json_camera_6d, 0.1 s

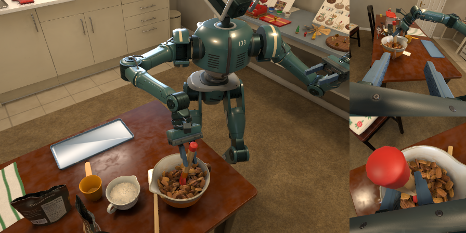R 52 154 919, 20 97 14, -91 23 -34, 23. L 515 -146 989, -93 35 -13, -33 -61 72, 60. Base. Camera 922, -1 -76 -65
{"right": {"position": [0.052, 0.154, 0.919], "rotation": [0.365, 0.057, -0.929, -0.910, 0.233, -0.343], "gripper": 0.023}, "left": {"position": [0.515, -0.146, 0.989], "rotation": [-0.174, -0.711, -0.681, -0.327, -0.611, 0.721], "gripper": 0.060}, "base": [0.000, 0.000, 0.000]}

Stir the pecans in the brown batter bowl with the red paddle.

{"right": {"position": [0.030, 0.160, 0.909], "rotation": [0.347, 0.026, -0.937, -0.911, 0.247, -0.331], "gripper": 0.000}, "left": {"position": [0.515, -0.146, 0.989], "rotation": [-0.173, -0.712, -0.681, -0.327, -0.610, 0.721], "gripper": 0.060}, "base": [0.000, 0.000, 0.000]}
